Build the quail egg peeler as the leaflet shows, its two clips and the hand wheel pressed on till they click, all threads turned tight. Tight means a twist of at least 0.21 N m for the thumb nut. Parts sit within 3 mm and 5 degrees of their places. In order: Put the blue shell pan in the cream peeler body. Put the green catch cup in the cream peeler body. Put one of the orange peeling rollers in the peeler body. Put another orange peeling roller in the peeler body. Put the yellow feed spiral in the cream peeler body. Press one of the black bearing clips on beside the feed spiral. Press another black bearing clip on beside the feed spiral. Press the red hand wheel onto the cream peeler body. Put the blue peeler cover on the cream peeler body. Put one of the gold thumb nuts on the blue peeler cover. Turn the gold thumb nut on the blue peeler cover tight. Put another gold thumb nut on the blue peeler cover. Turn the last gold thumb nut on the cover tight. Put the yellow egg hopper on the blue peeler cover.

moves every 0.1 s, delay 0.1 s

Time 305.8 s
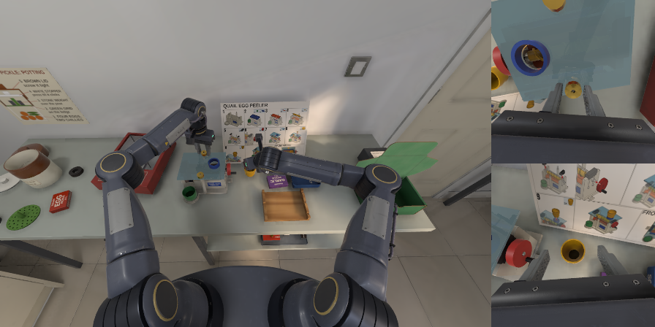C550 R508663387478577560594501534081e595614324 L454659396500600500403500525035e416604328

L500499499500458500500
L501499499500451500500
L500499499500449500500
L500499499500450500500
L500499499500449500500
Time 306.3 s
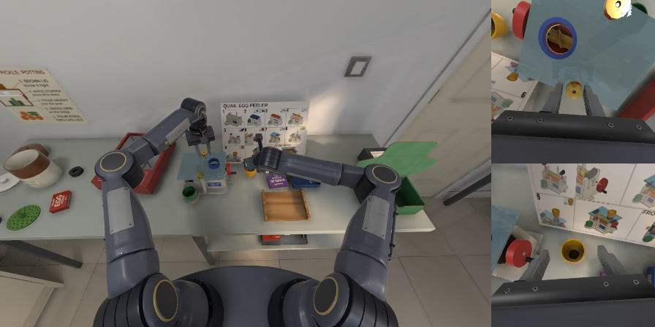C550 R508663387478577560594501534081e595614324 L454659396500600500410500457035e416603328

L500499499500449500500e501502501
L500499499500449500500
L500500498500450500500
L501499498500450500500
L500499499500450500500
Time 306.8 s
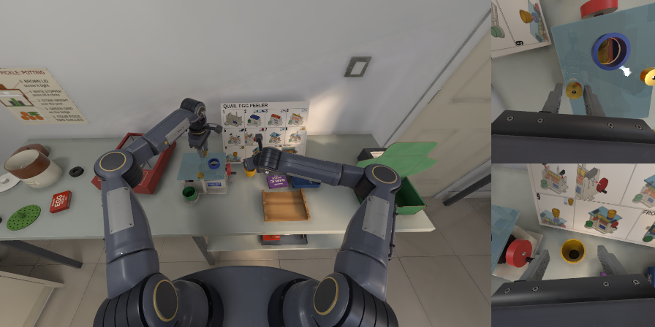C550 R508663387478577560594501534081e595614324 L454659396500600500483500402035e416603328

L500499499500450500500
L500499499500450500500
L500499499500450501500
L500499499500449501500
L501499499500449500500e502502501
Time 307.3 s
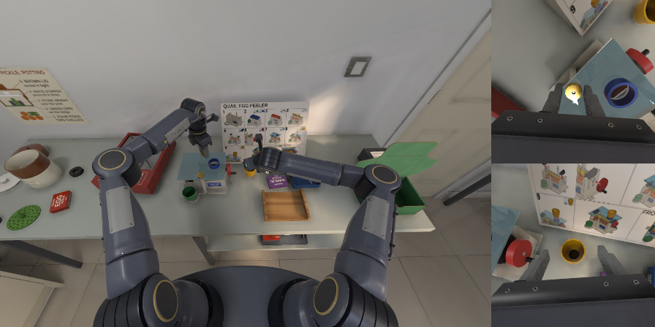C550 R508663387478577560594501534081e595614324 L454659396500600500570500428035e417601327

L500499499500450500500
L499500499500450500500
L500499499501450500500
L500499498500450500465
L500499498500450500500
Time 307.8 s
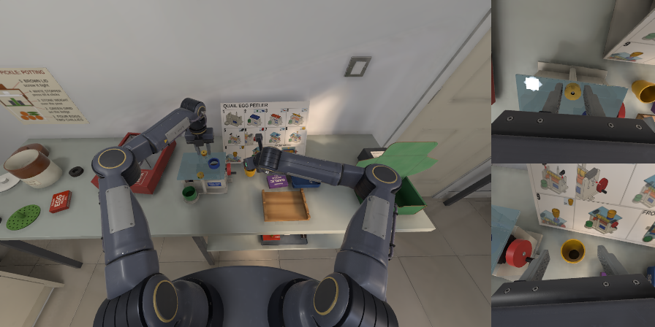C550 R508663387478577560594501534081e595614324 L454659396500600500599500516035e417599327

L500499499500453501500
L501499499500472500500
L501499499500490500500
hold
hold
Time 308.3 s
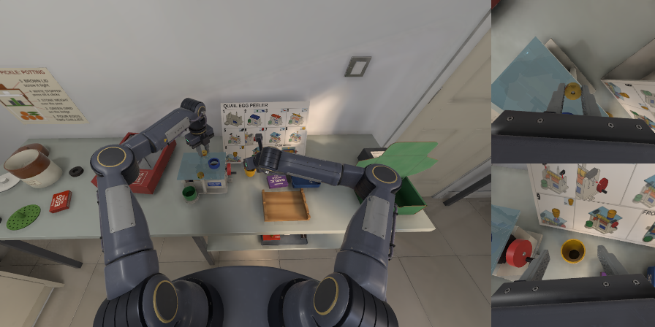C550 R508663387478577560594501534081e595614324 L454659396500600500570500572026e417597327

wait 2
L501499499500521500500
L501499499500542500500
L501499499500550500500
L501499499500551500500
L501499499500549500500
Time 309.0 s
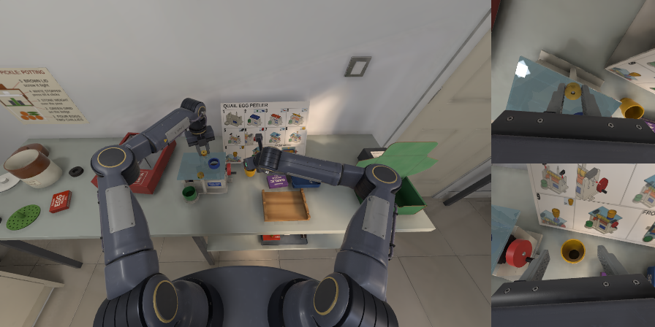C550 R508663387478577560594501534081e595614324 L454659396500600500596500529026e417598327

L501499499500549500500e500507501
L501499499500550500500
L500499499500551500500
L500499499500549500500
L500499499500550499500
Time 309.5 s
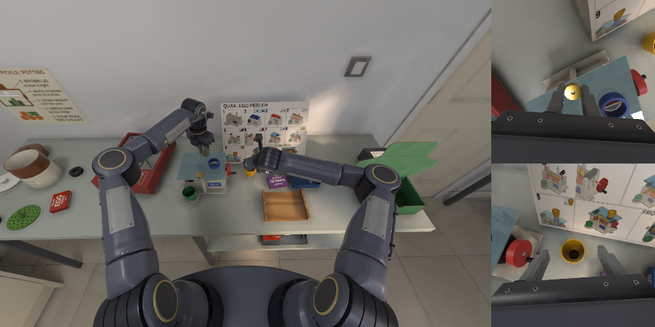C550 R508663387478577560594501534081e595614324 L454659396500600500580500440026e416600327

L500499499500549499500
L500499500500550500500
L500499500500549500500
L500499500500550500500
L500499500500549500500e501507501
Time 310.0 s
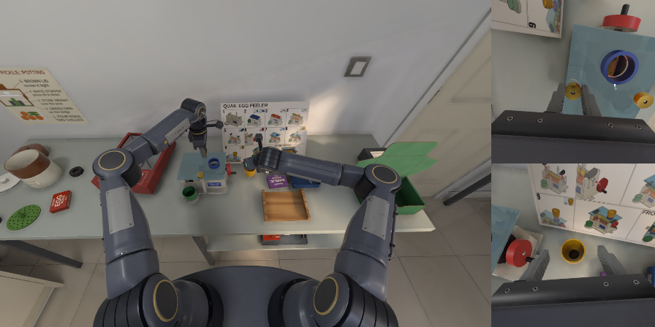C550 R508663387478577560594501534081e595614325 L455659396500600500498500400026e416602328

L500499500500549500500
L500499500500550500500
L500499501500548500500
L501499500501530500500
hold
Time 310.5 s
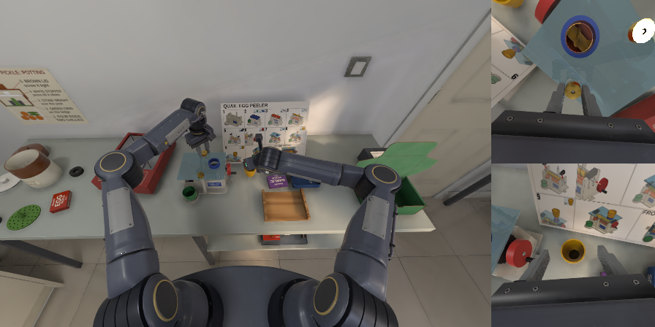C550 R508663387478577560594501534081e595614325 L454659396500600499420500440027e416604328

L501499499500503500500
hold
hold
L501499499500510500500
L501499499500519500500
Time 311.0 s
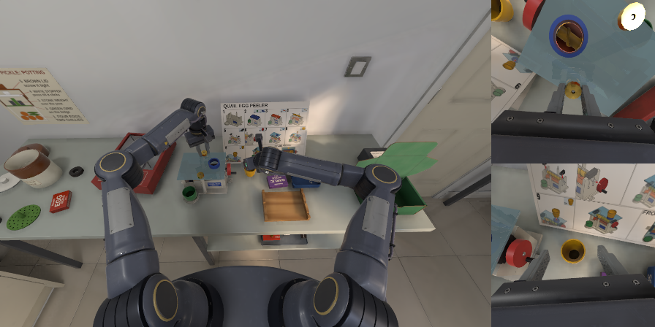C550 R508663387478577560594501534081e595614325 L454659396500600499414500448026e416604328

L501499500500514500500
L501499500500505500500
hold
hold
L501499499501511500500
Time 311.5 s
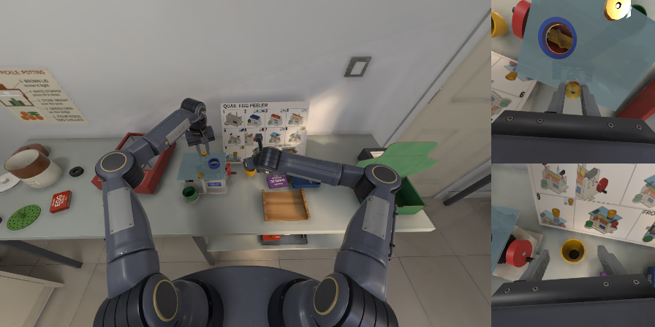C550 R508663387478577560594501534081e595614325 L454659396500600499406500465025e416604328

L501499499501520500500
L501499499500517500500
hold
hold
hold
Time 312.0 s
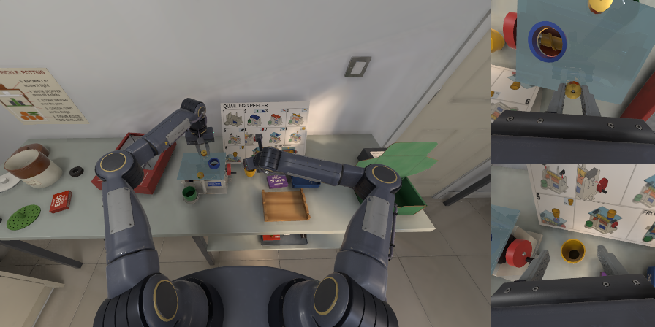C550 R508663387478577560594501534081e595614324 L454659396500600499402500482025e416604328

L501499499500502499512
hold
hold
hold
L500499499500501500500
hold
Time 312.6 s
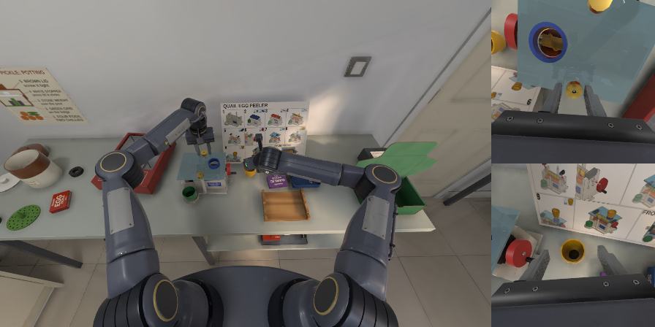C550 R508663387478577560594501534081e595614324 L455659396500600499401500483037e416604328

hold
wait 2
R498510505500501500496
R495522510
R494528511
R495528509
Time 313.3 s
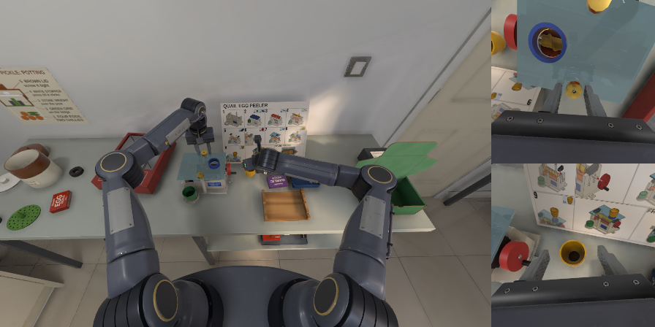C550 R507668390478577560594501533081e593617326 L455659396500600499401500484037e416604328

R497524506501500500500
R499518503501500500496
R500510500
R500503499500500500496
hold
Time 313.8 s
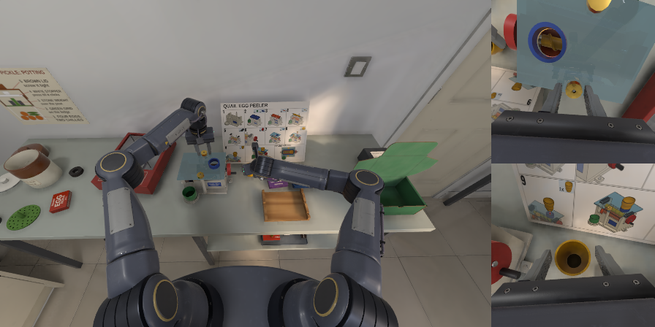C550 R506680393478577561594500533073e590623327 L455659396500600499401500484037e416604328

R500499499500500500496
hold
R500499499500500500496
hold
R500499499500500500496
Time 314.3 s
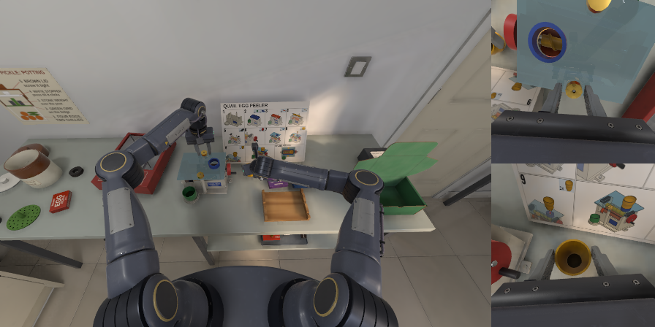C550 R506680393479577560594500533061e590623327 L455659396500600499401500484037e416604328

hold
R500499499500500500496
hold
hold
hold
R501486499e501495500 L500487498
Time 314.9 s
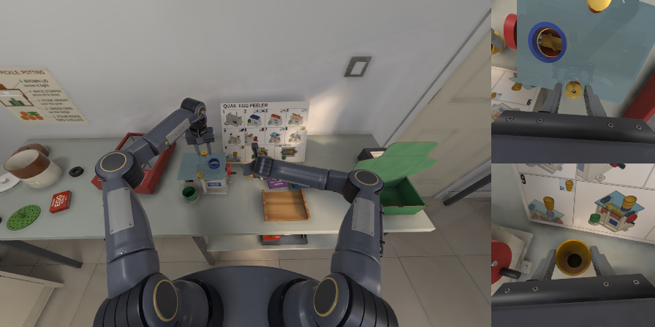C550 R506680393479577560594500533057e590623327 L455659396500600499401500484037e416604328

R500472499e502488500 L498475496
R498461497e500480501 L492473485
R495453496500499500500e499474501 L484477472e473488483
R492450494500498500500e497471501 L478486463e463492475
R490450492500497500500e496473500 L477496461e463494473
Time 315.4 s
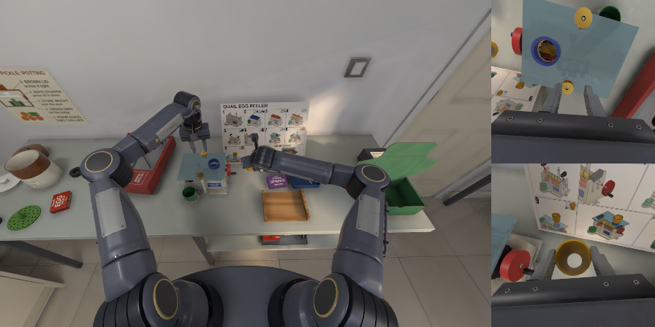C550 R505664392478577560594500534057e590615327 L451649390500600500401500484037e410598323

R487452489500496500500e494474500 L481499466e469497476
R485459487500495500500e492478501 L486500474e479498482
R486473488501495500500e492487501 L491500482e487498488
R487486489500496500500 L493499487
R488494489500496500500 L490499482
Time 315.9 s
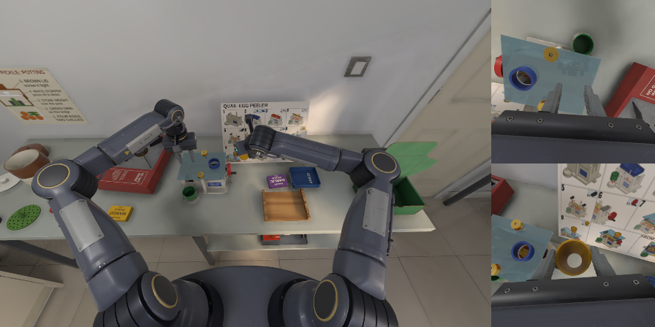C550 R498642387474577559591500541057e587602327 L442648375500600500401500484037e395595312

R487498489500496500500 L485499473
R482499485500495500500 L479499463
R479500482500494500500 L476500458e473495462
R482500485500494500500 L474500455e473497458
R488500490500496500500 L474499455
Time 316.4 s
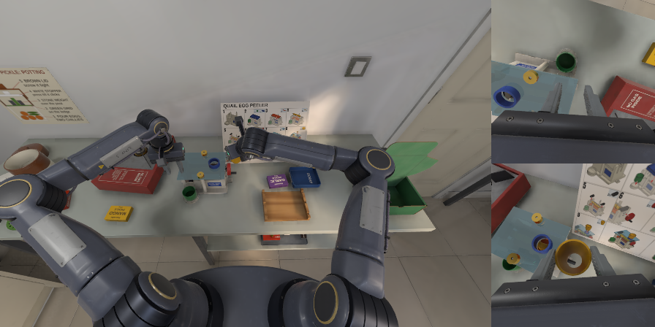C550 R489640380469577556587500549057e583601329 L432648359500600500401500484037e384592297

R488499489500496501500 L475499457
R483499485500494501500e491504504 L477500458
R479499482500493500500e487503505 L481500465
R480499483500494500500e487500504 L485500473
R488499489500496500500e492502503 L492499485
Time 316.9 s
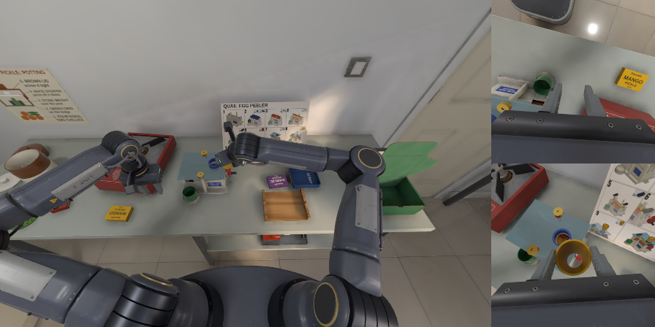C550 R479640373463577552582500558057e579601331 L419648337500600500401500484037e374589273

R497499495e498501501
hold
hold
hold
hold
R495499507
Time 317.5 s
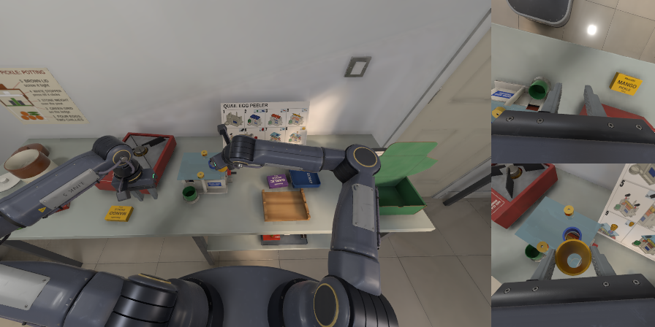C550 R476640370461577551580500561057e577601332 L417648333500600499401500484037e373589268

R488500515
R484501518 L500499499
R484500519
R485499519
R488500516
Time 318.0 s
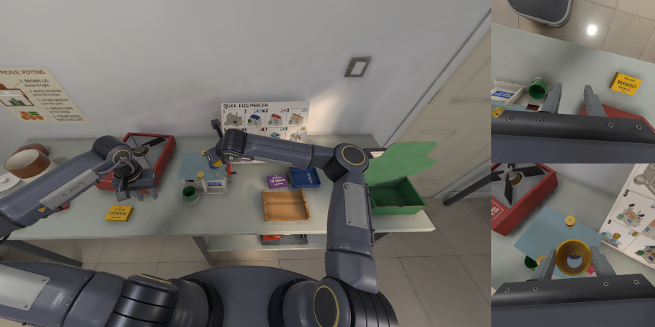C550 R470641378461577550580500561057e569602334 L417648333500600499401500484037e373589268

R492502509
R498504502
R501505499e500506501
R502507499e500507501
R501508499e499507501
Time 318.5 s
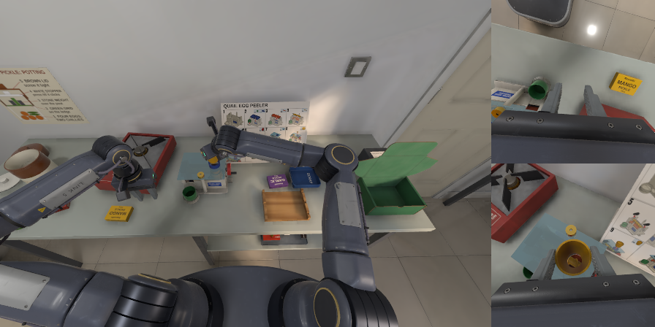C550 R466643383461577551580500561057e565604335 L417648333500600499401500484037e373589268

R501508499
R501505499
hold
hold
hold
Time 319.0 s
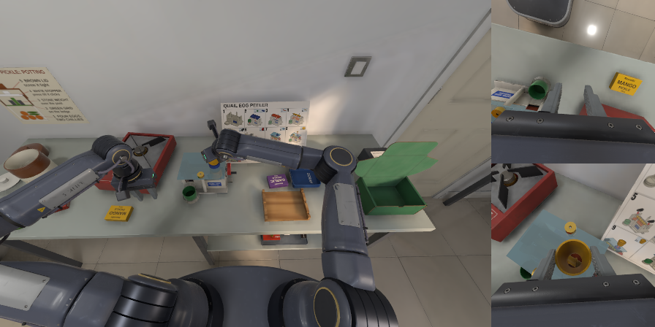C550 R466646383461577551580500561057e565606335 L417648333500600499401500484037e373588268

hold
hold
R502498499
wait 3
R501502499
R501505498
R501506498
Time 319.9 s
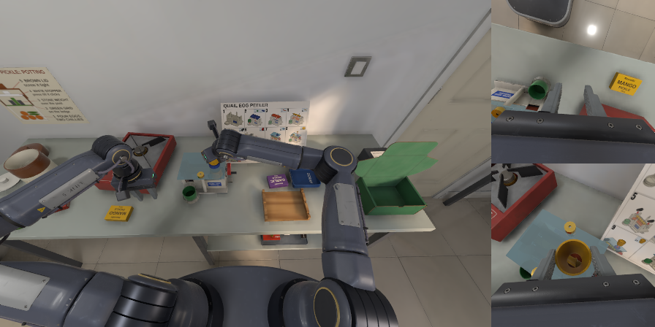C550 R466647383461577551580500561057e565606335 L417648333500600499401500484037e373588268

R501504499500500500514
hold
R501500499
hold
hold
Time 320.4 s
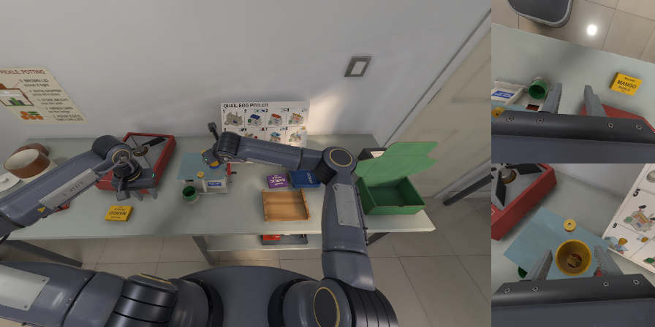C550 R466649383461577551580500561071e565607335 L417648333500600499401500484037e373588268

hold
R502487497
R505474495
R510467491
R517468488e514485495
R530479484e528491492
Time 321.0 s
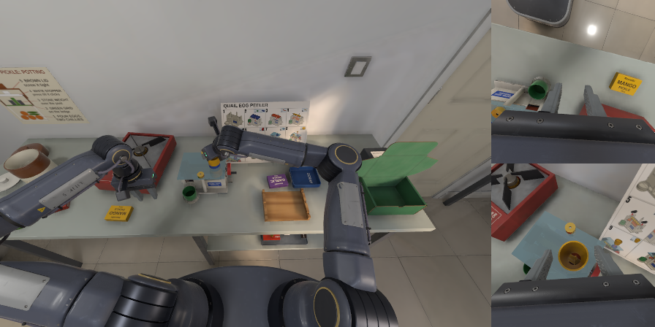C550 R468640381461577551580500561071e567602334 L417648333500600499401500484037e373588268

R542493480e541497488
R548501478e547500484
R547503479e546501481
R547503479e545503478
R546504479
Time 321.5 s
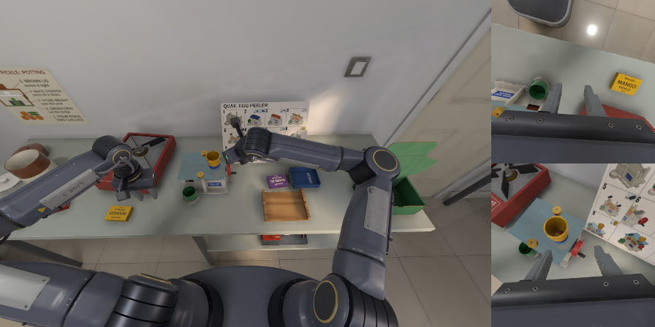C550 R489635371461577551580500561071e588599327 L417648333500600499401500484037e373589268

R539503482
R528502486
R516502492
hold
hold
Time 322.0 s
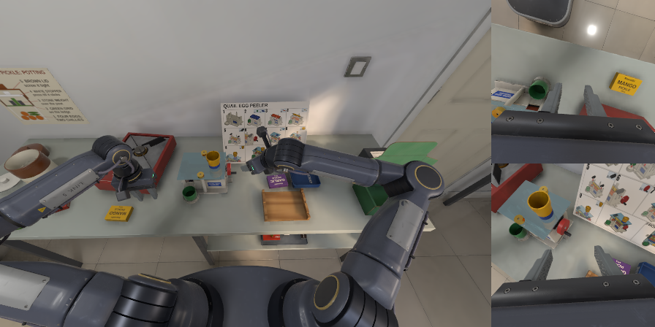C550 R507637363461577551580500561071e605600316 L416648333500600499401500484037e373589268

hold
R501499499
hold
hold
hold
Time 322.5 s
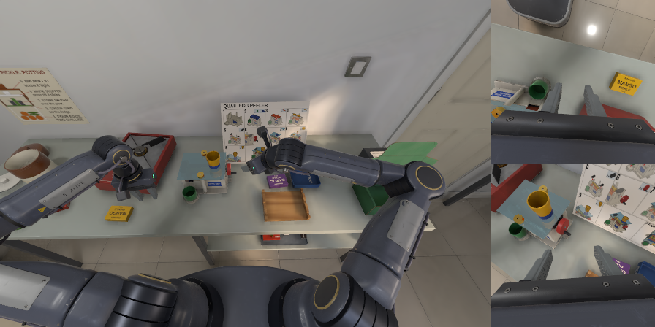C550 R507637363461577551580500561071e605600315 L416648333500600499401500484037e373589268

hold
hold
hold
hold
hold
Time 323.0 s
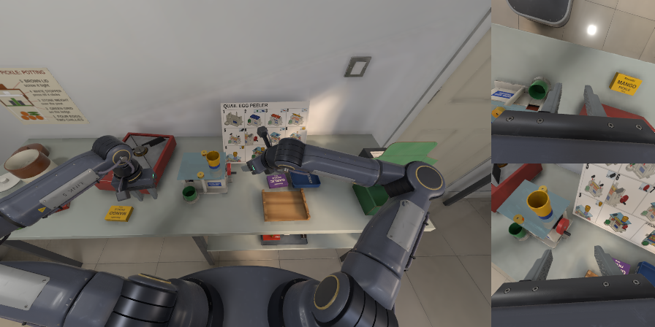C550 R507637363461577551580500561071e605600315 L416648333500600499401500484037e373589268

done
